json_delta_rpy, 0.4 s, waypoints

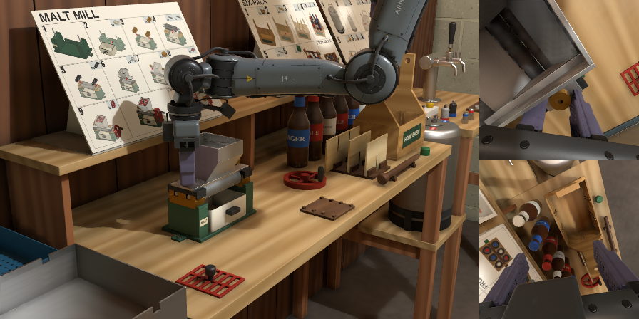R 396 -419 1174, 3 2 -100, -98 22 -2, 94. L 428 468 930, 0 0 -100, -69 72 0, 33. Base. Camera -347 1329 1332, 57 -76 -30, -80 -60 0

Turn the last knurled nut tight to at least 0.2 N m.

{"left": {"position": {"x": 0.8, "y": 1.0, "z": 0.4}, "rotation": {"roll": -0.1, "pitch": -0.1, "yaw": 48.0}}}
